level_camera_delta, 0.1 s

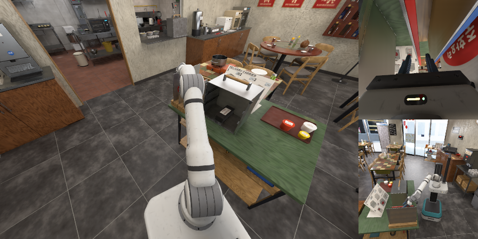R 135 494 913, 51 72 46, -68 0 74, 38. Base. Head -25 45. Camera 713, 0 71 71, 100 0 0

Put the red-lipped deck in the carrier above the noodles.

R510515509500499500500 E501500
